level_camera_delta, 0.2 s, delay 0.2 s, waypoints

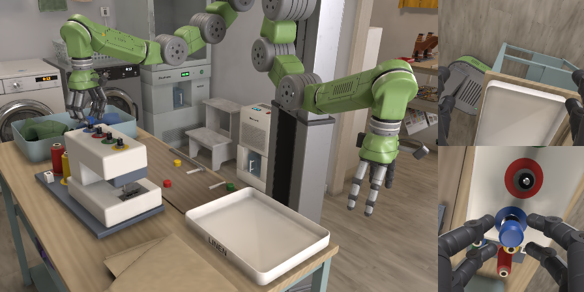R -393 374 1091, 0 100 0, -50 0 -87, 33, tips 18 -24 146, 18 24 146, -18 24 147, -18 -24 147. L 349 424 736, 0 100 0, -61 0 -79, 126, tips 18 74 147, 18 -74 147, -18 -74 147, -18 74 147. Base. Camera 1422, 1 39 92, 100 -1 0

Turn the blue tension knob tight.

R500498500500391500499t500499500i500500500m500499500 L500500500500501501500 B500501500
